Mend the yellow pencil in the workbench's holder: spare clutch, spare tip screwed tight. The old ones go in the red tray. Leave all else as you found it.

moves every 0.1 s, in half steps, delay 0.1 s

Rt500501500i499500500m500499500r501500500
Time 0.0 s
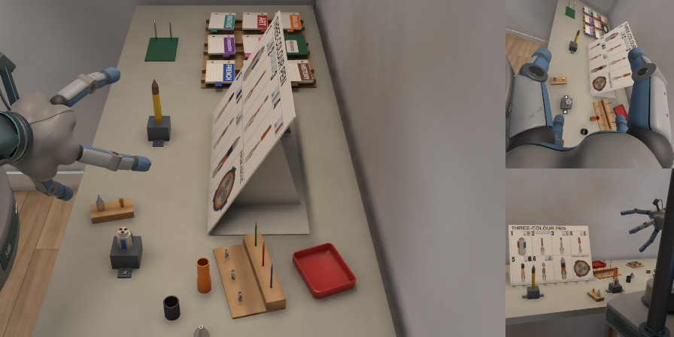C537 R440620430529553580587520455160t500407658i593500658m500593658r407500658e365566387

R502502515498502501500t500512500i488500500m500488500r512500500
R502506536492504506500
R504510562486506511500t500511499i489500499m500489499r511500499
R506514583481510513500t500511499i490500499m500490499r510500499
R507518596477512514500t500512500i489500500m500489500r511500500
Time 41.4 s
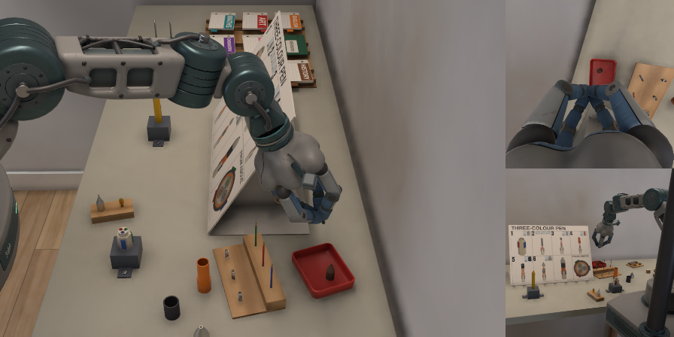C537 R525659433544590501417540540000t500491656i507500656m500510657r487500657e430584411

R514562515500500515500t498533475m496452452
R516578515499500518500t498533475m496452452
R514576515499500516500t498532475i460500464m496452452
R512562510500502513500t498532475m496452452
R508548507500500506500t498532475m496452452r551500440e527536508
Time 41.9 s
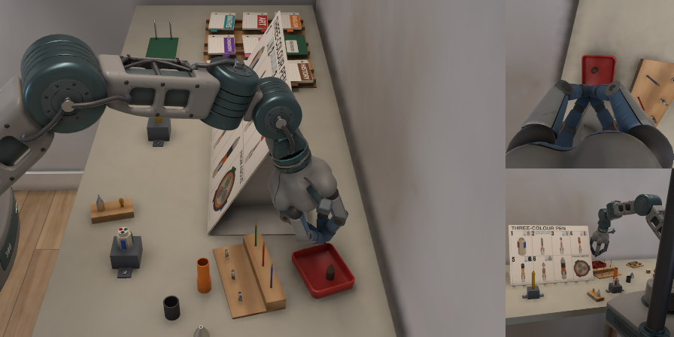C537 R528675436531595501413528540000t500491656i507500656m500510657r487500657e442592416

R505540504501500504500t498532475m496452452e516528503
R502536501t498532475m496452452
R504530501t498527481i466500473m498459464r546500455
R502520501t499511494i486500492m498482489r521500487
Rt500499500i501500500m500501500r499500500
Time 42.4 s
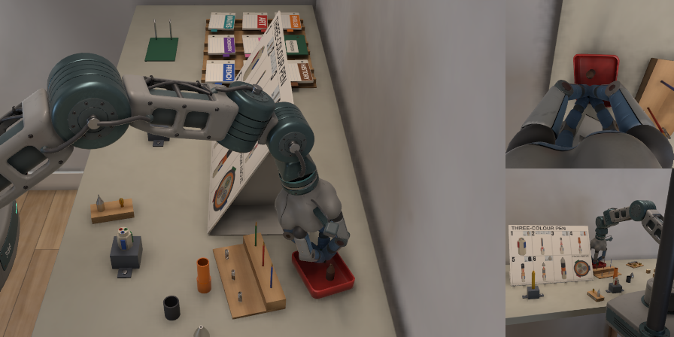C537 R529686437527596501412524541000t500491656i507500656m500510657r487500657e447598417

Rt500497500i503500500m500503500r497500500
Rt500496499i504500499m500504499r496500499
Rt500494499i508500499m500506499r495500499
Rt500494500i508500500m500505500
Rt500496501i506500501r499500500
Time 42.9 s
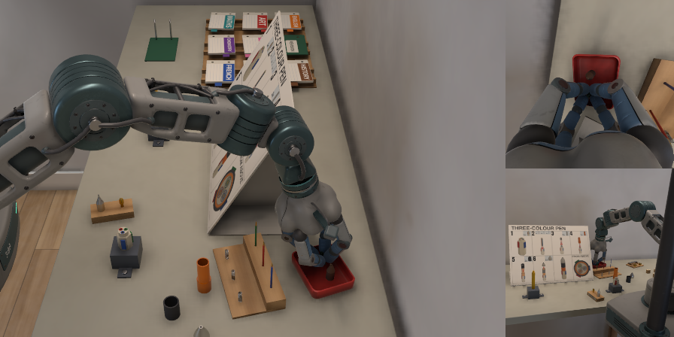C537 R529687437528596501412525541011t500485656i513500656m500515657r482500657e447599417

hold
hold
hold
R500478500
R500456500501500498500t500497500i504500500m500504500r497500500
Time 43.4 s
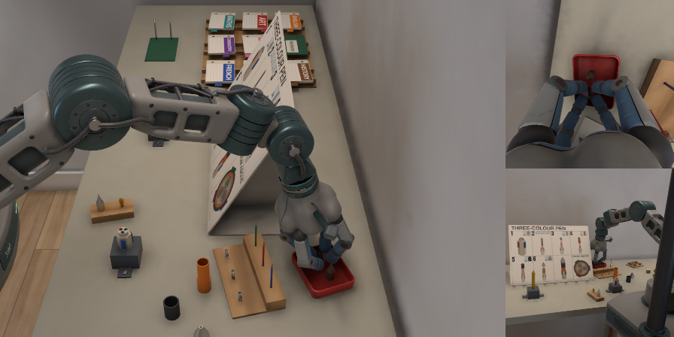C537 R529687437528596501412525541018t500481657i518500657m500518657r481500657e447599417

R495432494500500492500
R491418489500500487500
R476410482499500481500
R458414479501500477500
R434434478504502480500
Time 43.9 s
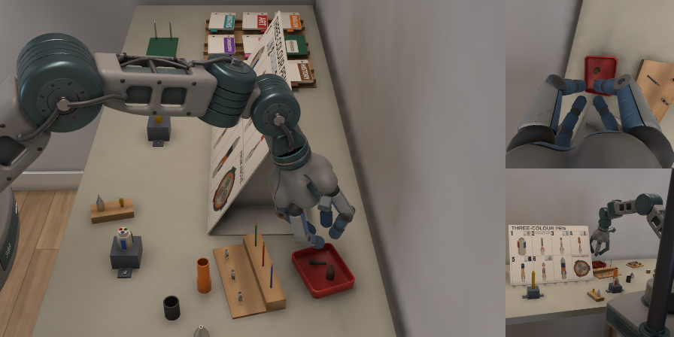C537 R527669435537593501415533541025t500479657i522500657m500522657r478500657e437588414

R414456480507502485500
R403476483508500488500e390462463
R398486486509500492500
R394492491509500497500
R397496502508500500500
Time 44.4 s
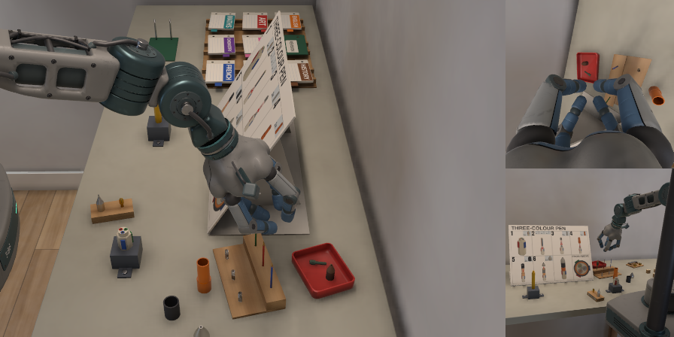C537 R508658431550587505421543543025t500478657i522500657m500522657r478500657e409576404

R399498516505500504500
R402498527503502509500
R408500541501502517500
R415504554500502521500
R422506564497502524500
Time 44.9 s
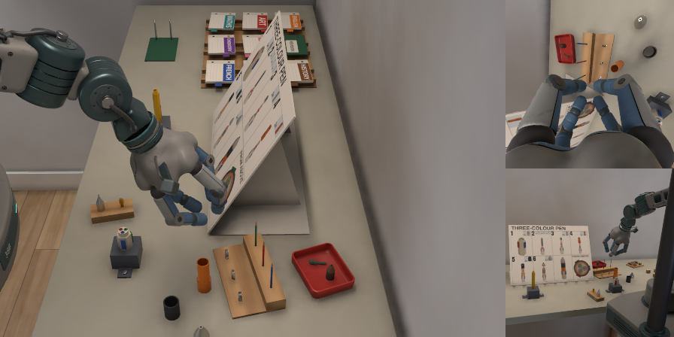C537 R478657435547588510420537547025t500478657i522500657m500522657r478500657e389569400

R426506572496502528500
R429506575495502530500
R429506577495502530500
R427508576493502529500e536500532
R429508577493502529500e544500534
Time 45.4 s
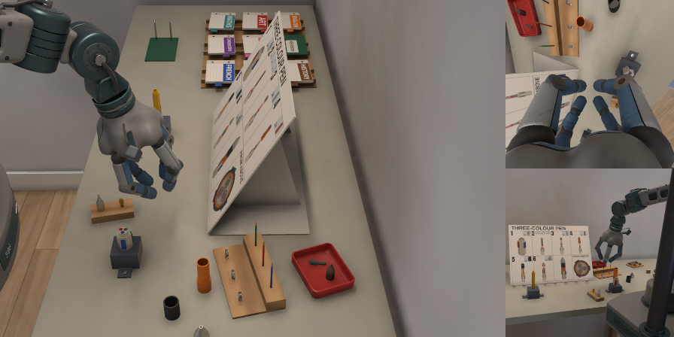C537 R457658453525597506414519548025t500478657i522500657m500522657r478500657e391568405

R432508574494502527500e541502537
R438506567494502525500e534508539
R451504552496502520500
R468502536498502514500
R484500518500502508500
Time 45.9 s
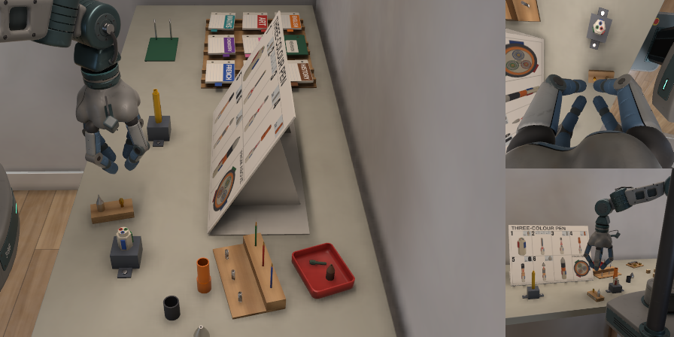C537 R439660471504600500413503549025t500478657i522500657m500522657r478500657e400569414

hold
R499500502
hold
hold
hold
R500524500
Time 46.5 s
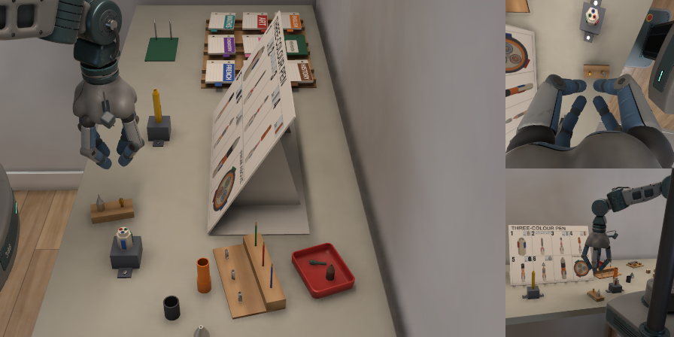C537 R437660473500600500413500550025t500478657i522500657m500522657r478500657e401570416

R500548500
R500572500
R500584500
R498580499
R500566500
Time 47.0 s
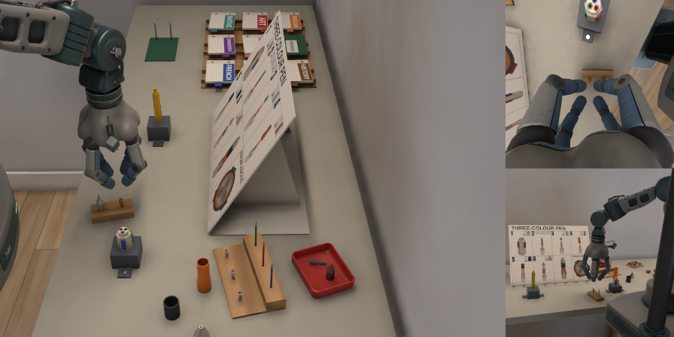C537 R437674473500600500413500550025t500478657i522500657m500522657r478500657e404572421

R501548498
R501534498e502514513
R500518500
hold
hold
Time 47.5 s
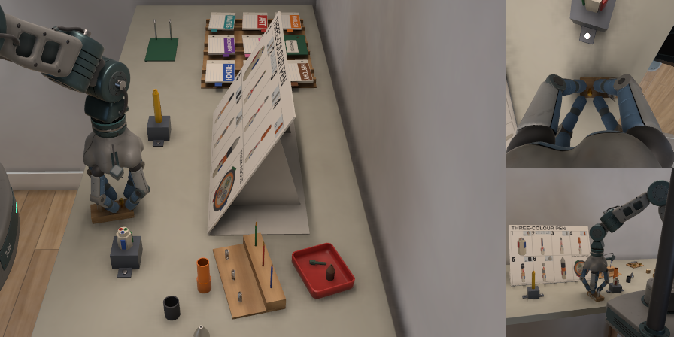C537 R437687473500600500413500550025t500478657i522500657m500522657r478500657e407576426

R500500500
Rt500504500i496500500m500496500r504500500
hold
Rt500504500r504500500
Rt500504500i496500500m500496500r504500500
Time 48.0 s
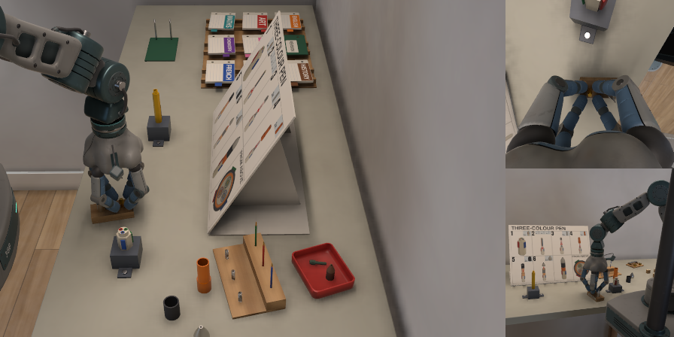C537 R437687473500600500413500550018t500482657i519500657m500519657r481500657e407576426

Rt500504500i496500500m500496500r504500500
Rt500504500i496500500m500496500r504500500
Rt500504500i496500500m500496500r504500500
Rt500504500i496500500m500496500r504500500
Rt500504500i496500500m500496500r504500500
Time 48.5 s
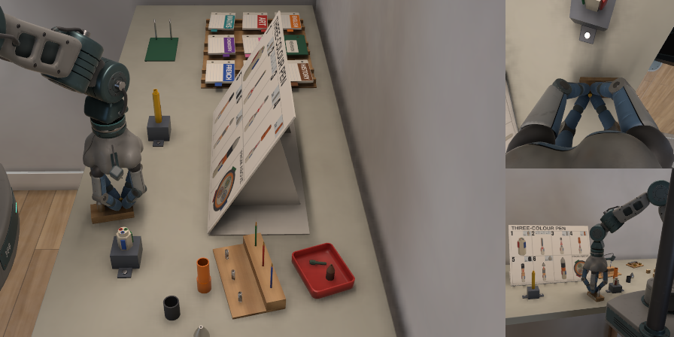C537 R437687473500600500413500550007t500488657i514500657m500514657r486500657e407576426

Rt500499500i495500500m500501500r505500500
Rt500507496i490500494m500489494r511500494
Rt500521486i470500478m500468478r531500478
Rt500532475i456500458m500455459r545500457
Rt500534472i453500452m500452452r547500451
R500498500t500532474i454500453
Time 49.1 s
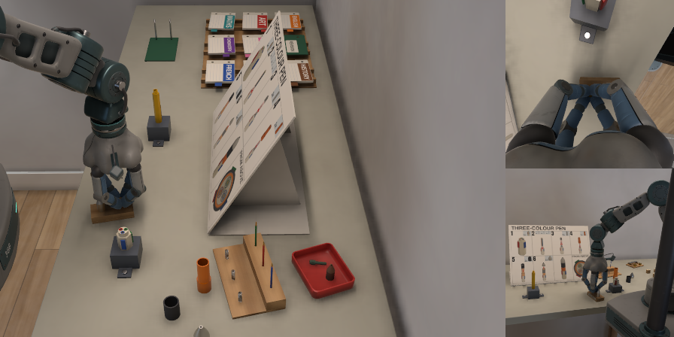C537 R437687473500600500413500550001t500491655i510500656m500512657r490500657e407576426

R500494500r546500452
R500490500t500531475
R500484500
R500476500
R500462500
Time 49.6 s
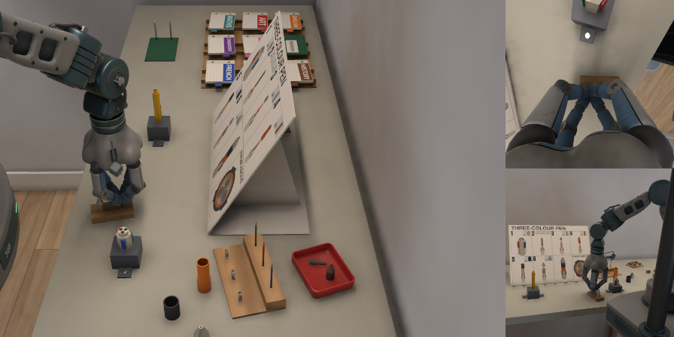C537 R437684473500600500413500550001t500492655i510500656m500512657r490500656e406575425

R500454500
R500468500
R500488500
hold
hold
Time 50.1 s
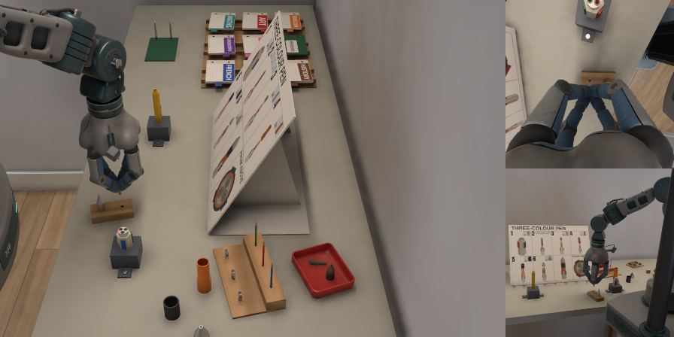C537 R437677473500600500413500550001t500492655i510500656m500512657r490500656e404573422

R501480498t500530476m500452451
R500458500
R501434511503498497500
R503424524509498490500
R506436543515496484500
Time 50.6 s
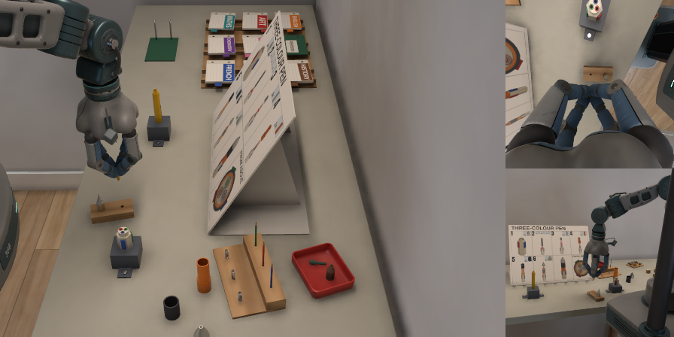C537 R437666475502600502413501549001t500492655i510500656m500512657r490500656e402570419

R507458559520494477500
R508474569520494475500e498490499
R509480574523494473500e508490507
R513482583522494475500e513496519
R510482591519492479500
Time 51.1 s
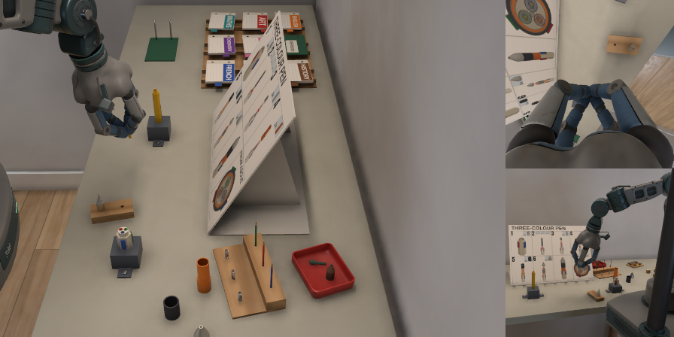C537 R439657490520596519412510546001t500492655i510500656m500512657r490500656e400567416

R512482598512492489500
R514482598502492499500t500530477i454501453m500452450r546501451
R519484598491492508500
R517486595483492516500
R515488588477494520500
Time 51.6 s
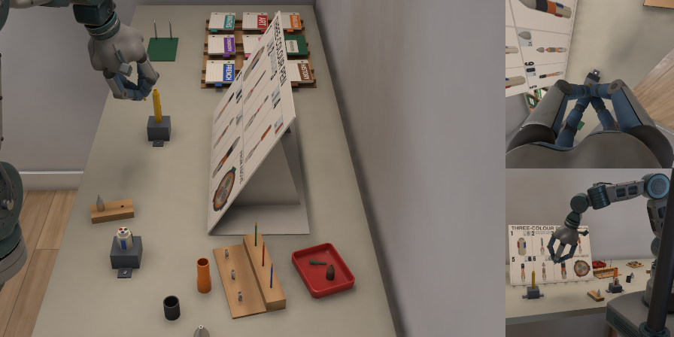C537 R444651518523594525409512540001t500492655i510500656m500512657r490500656e407570433

R514490577475494522500i454501453r546501452
R513492569475494522500t500529478i454501453r546501452
R511492560480494519500i454501453r546501452
R507494546485496514500i454501453r546501452
R506496529489498509500i454501453r546501451
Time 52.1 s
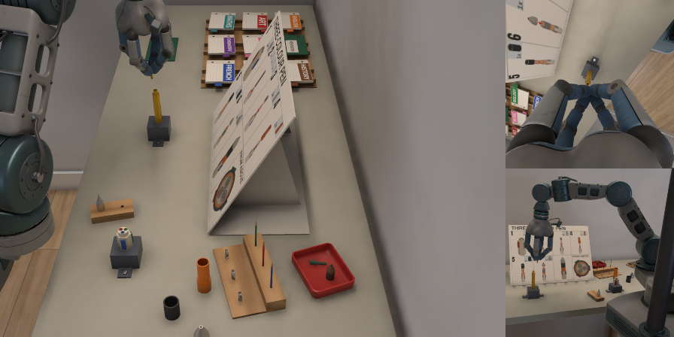C537 R446649537503600504406502533001t500492655i510500656m500512657r490500656e420580464

R504498514494500505500i454501453r546501451
Ri454502452r546501451
Ri454502452m500452449r546502451
Ri454502452r546502451
R500504500i454502452r546502451
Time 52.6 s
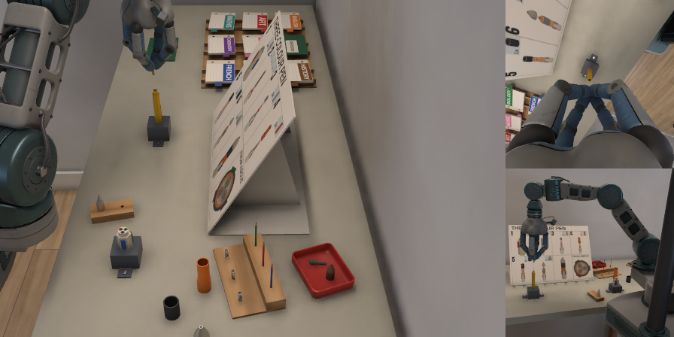C537 R447649539500600500405500533001t500492655i510500656m500512657r490500656e423583471

R500516500i454502452r546502451
R500532500i454502452r546502451e503514503
R500536500i454502452r546502451
R500530500t500529479i454502452r546502451
R500522500500510500500i454502452r546502451
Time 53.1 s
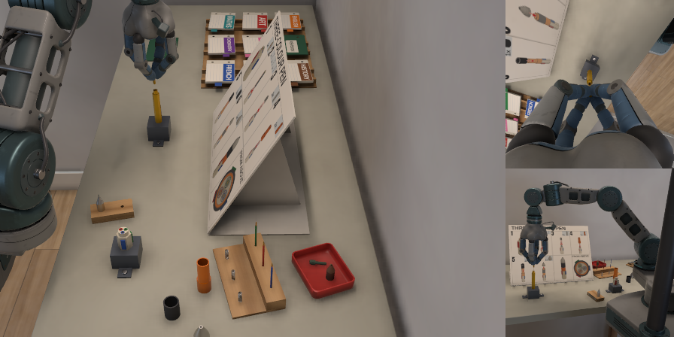C537 R447655539500600500406500533001t500492655i510500656m500512657r490500656e423585471

R500516500500526500500i454502452r546502451
R500508500500554500500i454502452r546502450
R500504500500580500500i454502452r546502450
R500504500500592500500i454502452r546502450
R501504498500594500500i454502452r546502450
